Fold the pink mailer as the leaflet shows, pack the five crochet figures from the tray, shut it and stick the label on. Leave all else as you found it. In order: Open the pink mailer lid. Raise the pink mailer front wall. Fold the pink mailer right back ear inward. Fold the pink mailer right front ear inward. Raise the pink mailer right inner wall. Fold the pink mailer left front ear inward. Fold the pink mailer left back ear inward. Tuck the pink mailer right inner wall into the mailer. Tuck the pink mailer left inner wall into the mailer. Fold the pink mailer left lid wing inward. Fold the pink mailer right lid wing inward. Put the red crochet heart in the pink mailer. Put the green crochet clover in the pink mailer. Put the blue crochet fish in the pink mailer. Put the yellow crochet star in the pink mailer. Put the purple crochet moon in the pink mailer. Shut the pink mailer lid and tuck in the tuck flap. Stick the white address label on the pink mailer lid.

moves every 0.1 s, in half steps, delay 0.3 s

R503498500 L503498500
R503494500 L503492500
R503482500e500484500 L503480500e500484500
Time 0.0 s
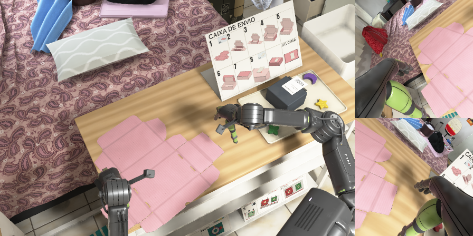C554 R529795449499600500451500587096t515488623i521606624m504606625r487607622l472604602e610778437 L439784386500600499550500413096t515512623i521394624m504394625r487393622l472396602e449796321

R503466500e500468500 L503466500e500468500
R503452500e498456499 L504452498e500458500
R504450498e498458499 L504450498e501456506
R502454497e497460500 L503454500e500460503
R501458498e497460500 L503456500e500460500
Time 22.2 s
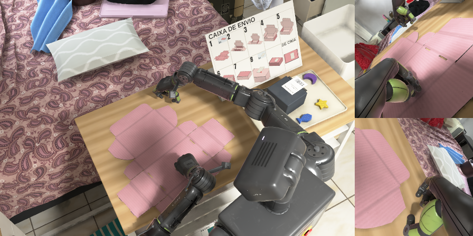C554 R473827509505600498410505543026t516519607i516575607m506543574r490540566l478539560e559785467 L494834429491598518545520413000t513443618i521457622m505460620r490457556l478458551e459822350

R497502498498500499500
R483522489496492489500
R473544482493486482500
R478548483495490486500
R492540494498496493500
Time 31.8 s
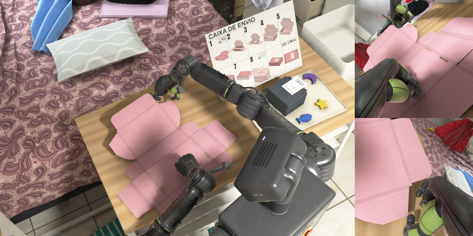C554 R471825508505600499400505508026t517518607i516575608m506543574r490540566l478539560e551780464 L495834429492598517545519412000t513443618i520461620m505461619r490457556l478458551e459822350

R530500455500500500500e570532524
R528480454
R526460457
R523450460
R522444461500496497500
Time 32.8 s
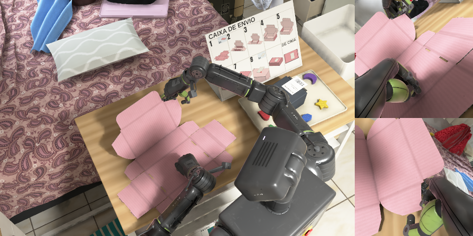C554 R483813493504600500400504508026t516519607i516576607m506543574r490540566l478539560e572785472 L494834429492598517545519413000t513443618i520461620m505461619r490457556l478458551e459822350

R540460455500468500500i500498499
R539470459498466499500
R524482476498478499500
hold
R501498498i501498499
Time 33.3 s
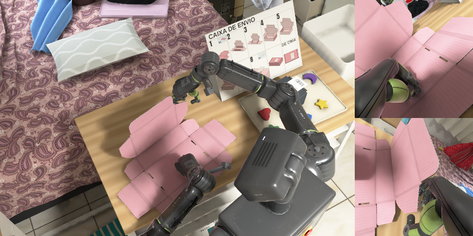C554 R493801482504600501401504487027t516518607i516577608m506543574r490540566l478539560e580782474 L494834429492598517545519413000t513443618i520461620m505461619r490457556l478458551e459822350

Ri501497499
R499500502500498500500
R491510508500486500500
R485520516500474500500i500498499
R483526519500468500500
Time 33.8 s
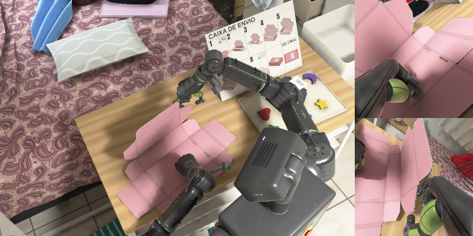C554 R497799479505600501403505478026t516518607i516576608m506543574r490540566l478539560e582782474 L494834429492598517545519413000t513443618i520461620m505461619r490457556l478458551e459822350

R481528518500466500500
R479536517500468500500
R477544517500472500500i500501501
R476554514501478498500
R477562510503484500500
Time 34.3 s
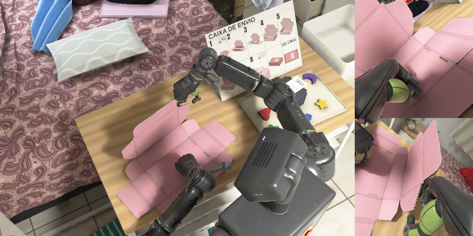C554 R493804483504600502410505457025t516518607i517574607m506543574r490540566l478539560e575782473 L494834429492598517545519413000t513443618i520461620m505461619r490457556l478458551e459822350

R479566504503486500500
R484568498502488501500i500501500e482518491
R487572490503490500500
R491564488503492500500
R496542492
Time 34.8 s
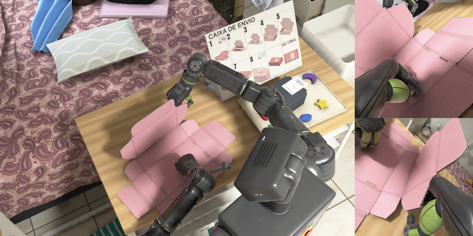C554 R487818486504600503420505440026t516518607i517574607m506543574r490540566l478539560e566785470 L494834429492598517545519413000t513443618i520461620m505461619r490457556l478458551e459822350

R500514497502498501500
hold
R500500500
hold
R497502498t500505500i500495500
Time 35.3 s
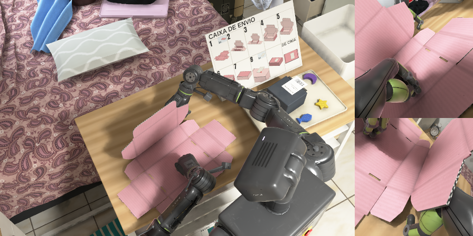C554 R485831484504600503424505435026t516518607i517575607m506543574r490540566l478539560e564790467 L494834429492598517545519413000t513443618i520461620m505461619r490457556l478458551e459822350

R484512488499500502500
R467524477496500505500i500495500
R461528472496500505500i501495500
R465524470498500506500i501495500
R485506473t501502499i501495500
R506486476t501503499i500495500
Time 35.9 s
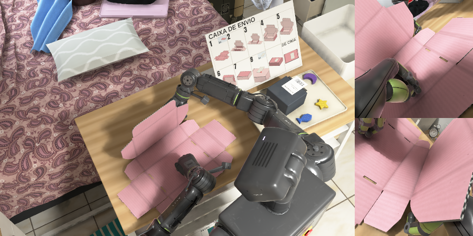C554 R482833482502600501424503435019t516523607i517570607m506543574r490540566l478539560e561791466 L494834429492598517545519413000t513443618i520461620m505461619r490457556l478458551e459822350

R518470476t501504500i500495500
R522462471t501504500i501495500
R528466466t501504500i501495500
R534474463t501504500i501495500
R537480458t500504500i500495500e549506512
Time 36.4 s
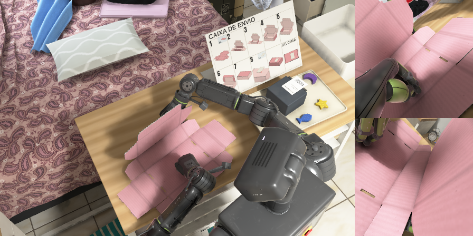C554 R480833475500600500424500435012t517526606i518563608m506543574r490540566l478539560e563794465 L494834429492598517545519413000t513443618i520461620m505461619r490457556l478458551e459822350

R536486460t500504500i501495500
R525492474t500504500i501494500
Rt501504500i501494499
Rt501504500i501494499
hold
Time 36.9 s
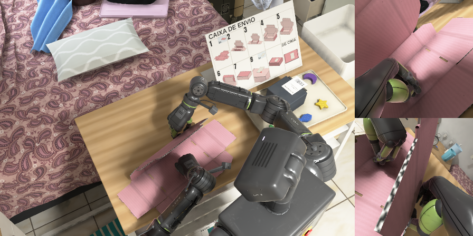C554 R488827465500600501424501435004t517532607i518558609m506543574r490540566l478539560e574795468 L494834429492598517545519413000t513443618i520461620m505461619r490457556l478458551e459822350

R502500497t500504500
R514504485i500497498
R526508472t500503499
R531514466t500505499
R531518466t500502500i500498499
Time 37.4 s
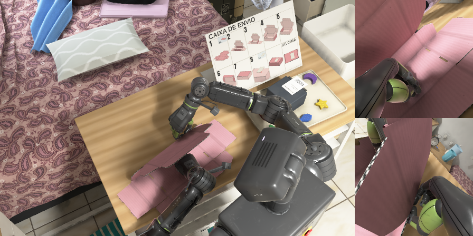C554 R490826464500600501424500435000t517537607i519554609m506543574r490540566l478539560e575796469 L494834429492598517545519413000t513443618i520461620m505461619r490457556l478458551e459822350

R527524468t501505497i501493496m500500499r500500499l501500499
R521526476t502510493i503488492m500500497r500500497l501500497
R516522482t502514490i503485490m500500497
Ri503486492m500500497r500500497l501500497
R509518489t502513492m500500497r500500497l501500497
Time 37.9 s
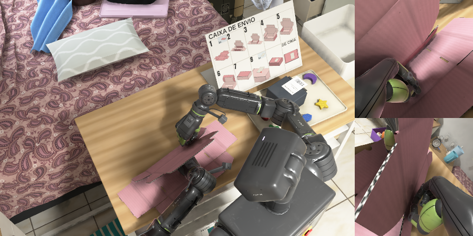C554 R496829457499600501423500436000t517541606i519551607m506543574r490540566l479539559e583799468 L495834429492598517544519412000t513443618i520462619m505461619r490457556l478458551e459822350

Rm500500497r500500497
Rm500500497r500500497l500500498
Rm500500497r500500497l500500498
R507516490m500500497l500500498
R497508500m500500497r500501498l500501498
